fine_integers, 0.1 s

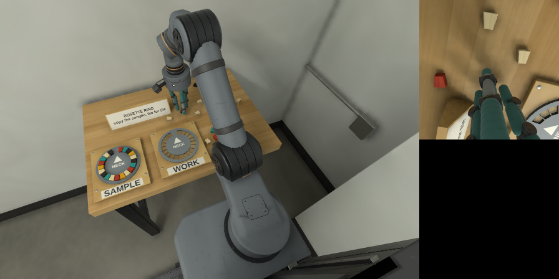R 617 29 28, -1 0 -100, -51 -86 1, 30. Base. Head -22 56. Camera 7 143 681, 52 -21 -83, -37 -93 0
61744,2919,2760,30220,-8356,-61,2967,0,0,0,-3766,9741

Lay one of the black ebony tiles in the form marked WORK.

61709,2932,2126,30232,-8361,-29,2965,-4,2,4,-3750,9714
